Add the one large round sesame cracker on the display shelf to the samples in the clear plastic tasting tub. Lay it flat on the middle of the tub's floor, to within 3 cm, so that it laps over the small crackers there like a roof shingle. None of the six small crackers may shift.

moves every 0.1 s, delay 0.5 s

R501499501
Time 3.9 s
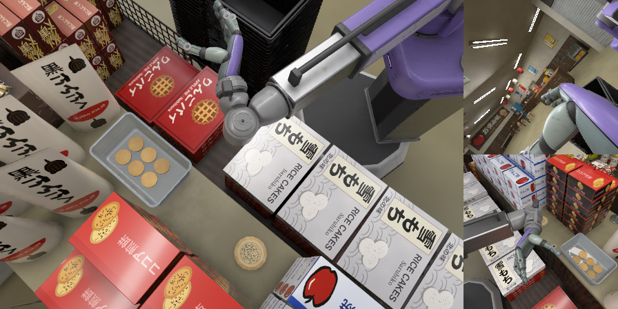C572 R480648370424488563564496577093t515490622i521603619m504605623r487605619l472601598e520659333

hold
Ri501500500r500493502l500498501
Ri502500500m501500500r500464501l501481507
Rm502500500r501442485l504457503
Rm502500500r503440464l509440482
Ri501500500r504463462l509453467
Rr503485473
Rr501498490l502495488
Rr500499495l502498494
R499500500500499499500t500504500i500497501m500496500r500499497
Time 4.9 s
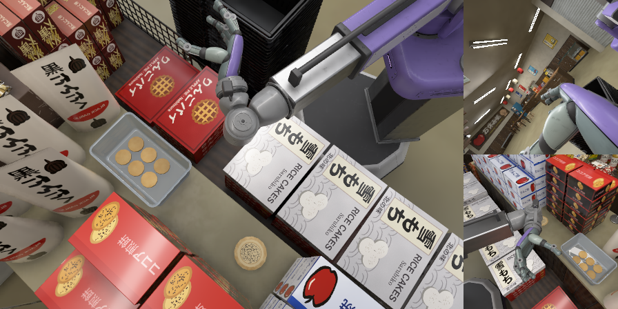C572 R480648370424488563564496577093t515490622i523603619m505605623r487569620l473580605e520659333

R498500497500497498500t500507500i500494502m500493500
R495501493501494497500t500510500i500491503m500490500
R493503490501492496500t500511500i500492502m500489500
R491506485502489494500t500511500i500491502m500489500
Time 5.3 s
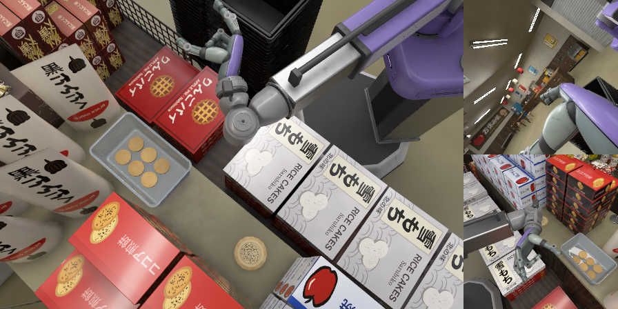C572 R480648370424488563564496577093t515490622i524603619m506605623r491532581l481533574e520659333

R490509481502487492500t500511500i500491501m500489500
R489511476502485491500t500510500i500490501m500489500
R489513473502483490500t500507500i500490500m500489500
R490516471503483490500t500505500i500489500m500489500
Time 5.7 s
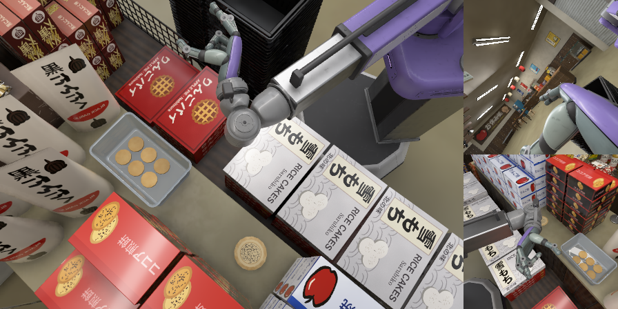C572 R479648368421490560561494579085t515497622i524597621m506598623r491531579l482532571e522659332

R492517470503483490500t500505500i500490500m500495500
R494519468503482489500t500506500i500496500m500495500
R496520468503482489500t500507500i500496500m500496500
R498521467502483490500t500497500m500499500
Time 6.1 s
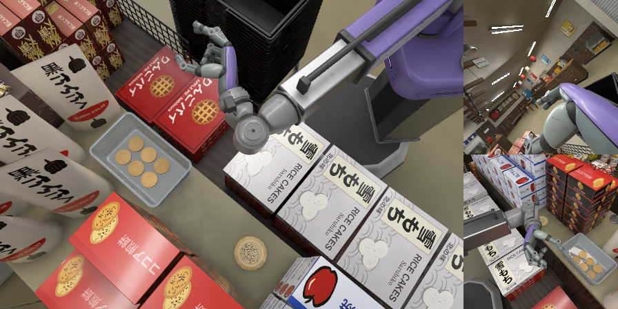C572 R474653359411497545545486588059t515511622i524585623m506584623r491531578l482532571e526661330

R499522466502483490500t500506498i499492499m500494498r500500497l501500499
R502524465503482489500t500501500i500499500m500499500r500500499l500501500
R504524465503482489500t500502500
R507525464502482489500t501510498i500497499m500496499r500500499l501500499
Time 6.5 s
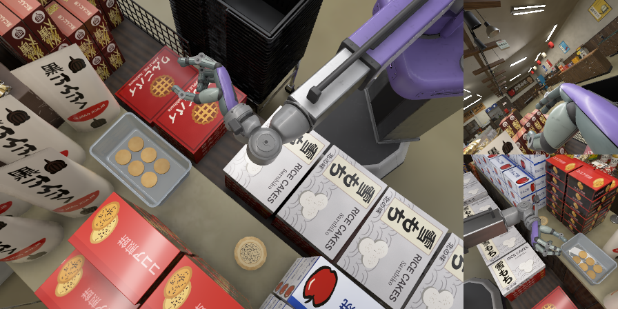C572 R470660345403510522519477595041t515518622i524574623m506574623r491531578l482532571e532665326

R509526463502482490500t500501500i500501500m500501500r500500501l501500501
R511527464503483490500t499500500
R514528464503483489500t499497501
R517528464503482489500
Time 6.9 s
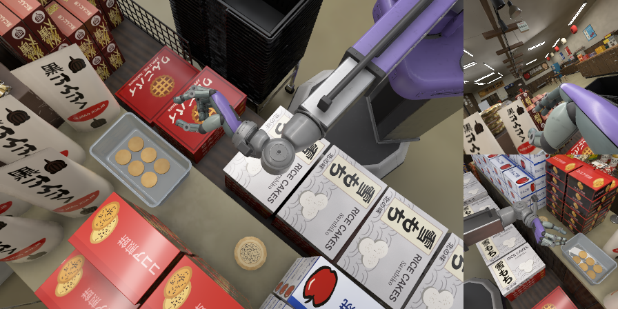C572 R469671330403524498492472596031t515522621i523568623m506569622r491531577l482532570e538669323

R519529465503482489500r500500499
R521529466502483490500
R523529466502483489500
R526529467503482489500
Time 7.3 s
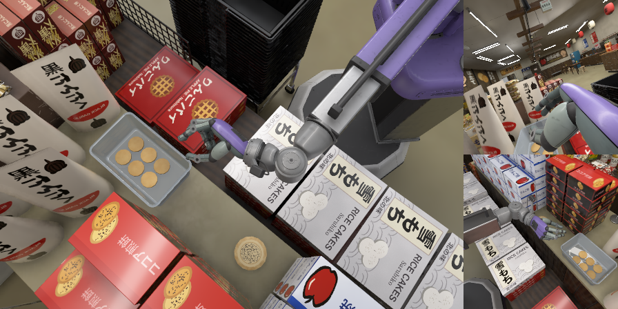C572 R472683313410538476465471589030t515525621i524570623m506570622r492531578l482532570e545672321

R529529468503482489500
R530529470502483490500
R530526473502484490500
R528523478502486491500
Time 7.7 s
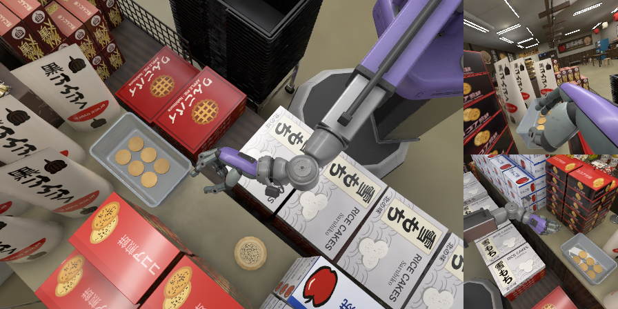C572 R480696297425551458440475576032t515524622i524571623m506571623r492531578l482532571e551677319

R524519483502488493500
R518514488502491495500
R513509492501494496500
R508504496500497497500
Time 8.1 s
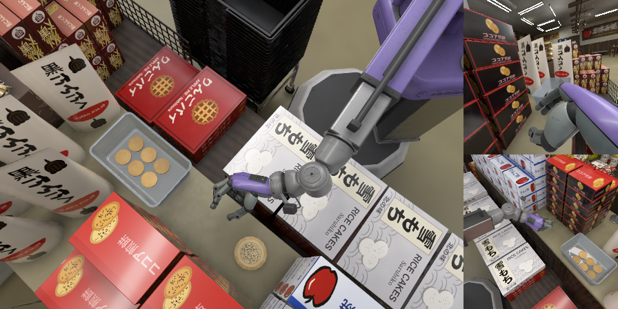C572 R493709282446563444420483558032t515524622i524571623m506571623r492531578l482532571e558681317

hold
hold
hold
hold
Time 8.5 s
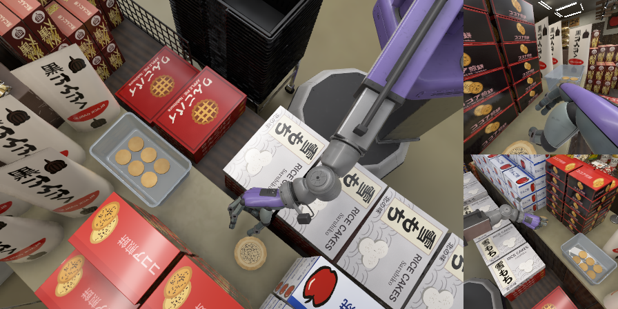C572 R503718274462569439410489543032t515524622i524571623m506571623r492531578l482532571e562684316

hold
hold
R500498502
hold
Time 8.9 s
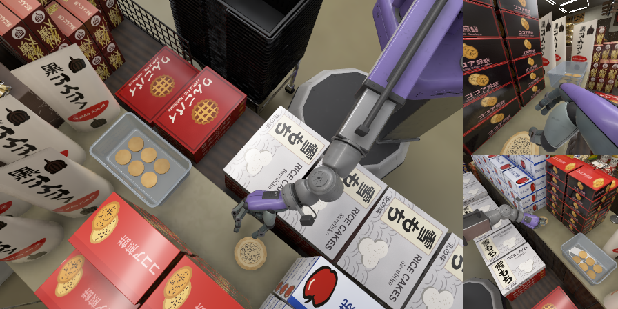C572 R505719273466570438409492541032t515524622i524571623m506571623r492531578l482532571e562684316

R500499501
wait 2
R499500498
R496503493
R493507486
R490510479
R487513472
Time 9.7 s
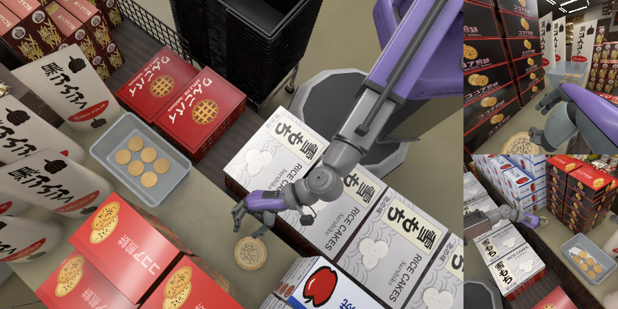C572 R505719273466570438409492541032t515524622i524571623m506571623r492531578l482532571e562684316

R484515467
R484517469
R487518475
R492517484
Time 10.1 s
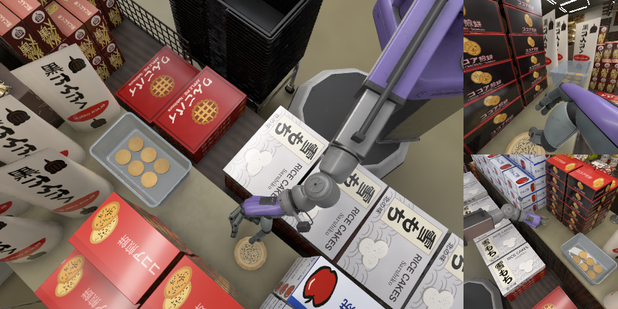C572 R503721268466570438409492541032t515524622i524571623m506571623r492531578l482532571e561685313

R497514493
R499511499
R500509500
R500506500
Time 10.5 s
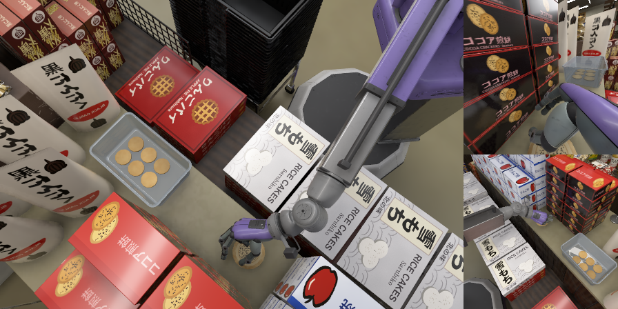C572 R497728255466570438409492541032t515524622i524571623m506571623r492531578l482532571e554691300

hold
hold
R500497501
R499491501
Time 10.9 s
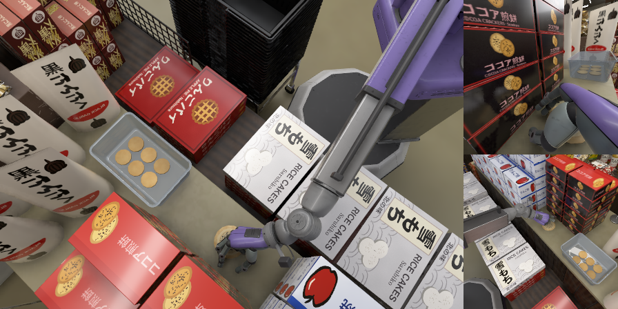C572 R495735252466570438409492541032t515524622i524571623m506571623r492531578l482532571e552697295

R497484502
R495480505500501500500
R487485512500505500500
R480496516500507500500
R481505514500506500500
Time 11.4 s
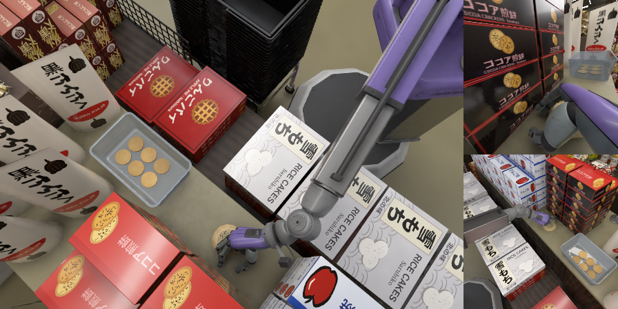C572 R495735252465570438409491541032t515524622i524571623m506571623r492531578l482532571e552698295

R486511511500505500500
R493511506
R497510502
R500508500
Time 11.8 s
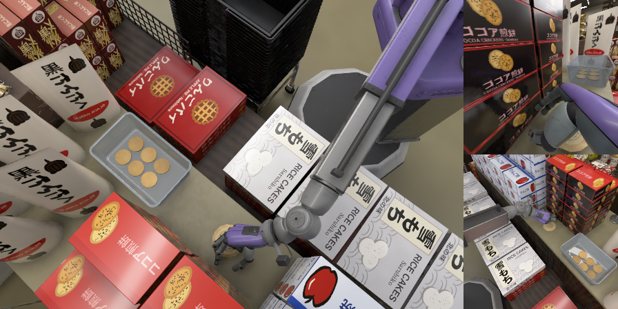C572 R492729254464571439410491543032t515524622i524571623m506571623r492531578l482532571e550693296

R500506500
R500503500
hold
hold
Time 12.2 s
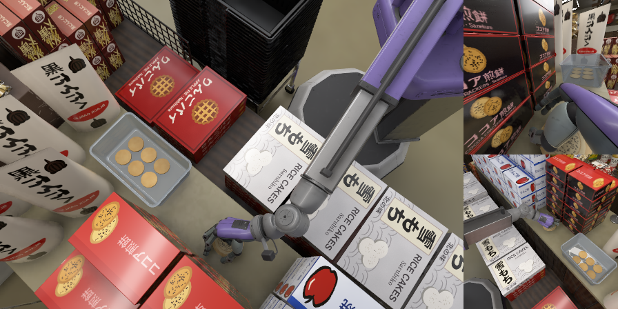C572 R486733258460571442413492549032t515524622i524571623m506571623r492531578l482532571e545696297

R503500503
R506499507m500501501
R509498511
R511499513
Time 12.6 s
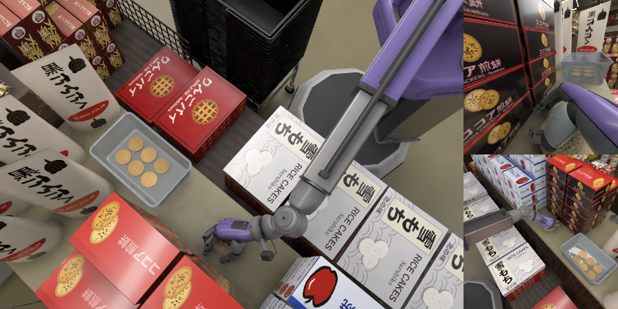C572 R485735258460570442413491549032t515524622i524571623m506571622r492531578l482532571e545698296

R513499516
R514499517m500499500
R514499517
R514499517
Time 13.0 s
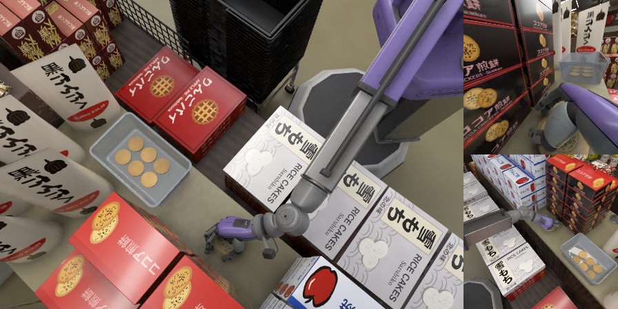C572 R487735260460571442413491549032t515524622i524571623m507572623r492531578l482532571e546698298

R514499517
R513499517m499500499
R512499515
R510499513
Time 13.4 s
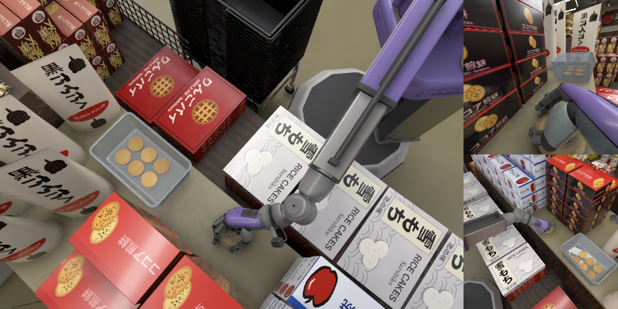C572 R492735266460570442413491549032t515524622i524571623m507571623r492531578l482532571e551698304

R508499510
R506499507
R503497504501499501500
R500494501502498503500
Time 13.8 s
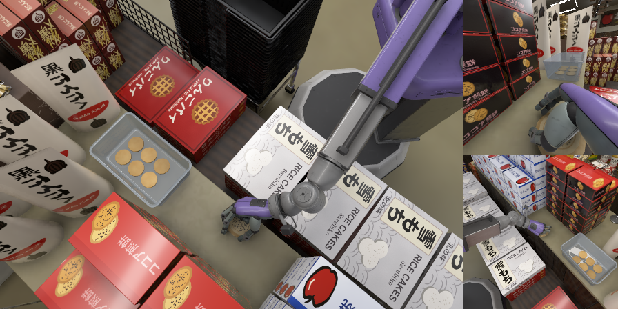C572 R497735272460570442413491549032t515524622i524571623m506571623r492531578l482532571e556698311

R499492499503498504500m501500501
R500490498504497505500
R500489499504497506500
R500489499504497506500
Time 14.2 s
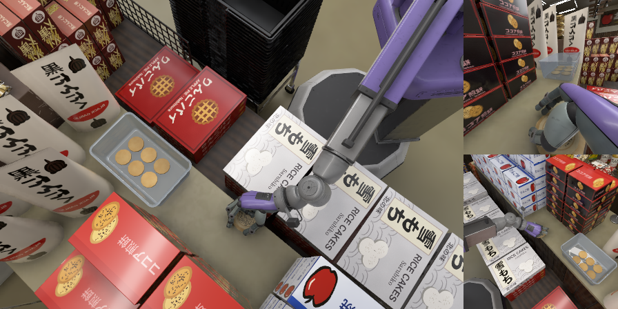C572 R501735277460571442413491549032t515524622i524571623m506571622r492531578l482532571e560697315

R502491501505496507500
R505494504506495508500
R508496508507494509500
R511498510508493510500
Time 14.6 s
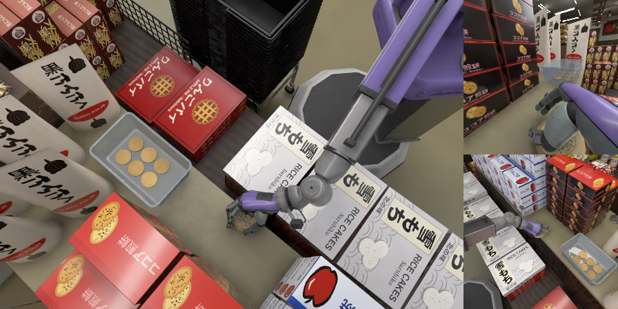C572 R501732276458571444412483545032t515524622i524571623m507571623r492531578l482532571e560696315

R512499510508493511500
R511499510508494511500
R511499511508494511500
R511499511508493511500
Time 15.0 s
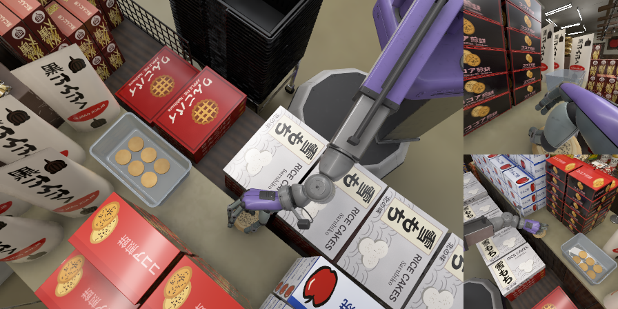C572 R502728277453571447412471538032t515524622i524571623m507571623r492531578l482532571e563696316

R511499511508493511500
R511499511508493510500
R511499511508493510500
R511500511508494511500
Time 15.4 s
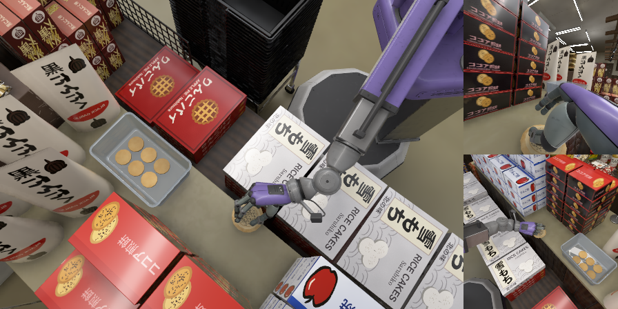C572 R506728281447569451415453525032t515524622i524571623m507571623r492531578l482532571e568700322

R511499511508494511500
R511500511508493511500
R510502509508493510500
R508505507507494509500
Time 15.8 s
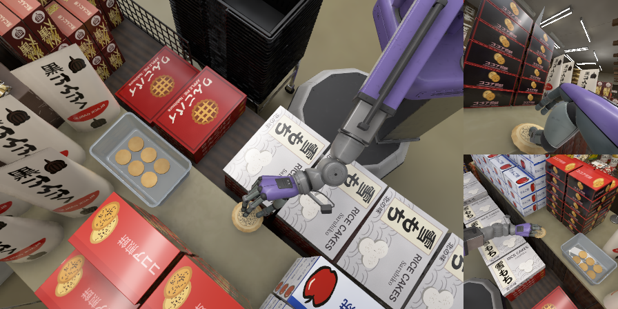C572 R511728286442566453422438509032t515524622i524571623m507571623r492531578l482532571e573703329

R506507504506495508500
R504510502506495507500
R503512500506496507500
R502513500505496507500
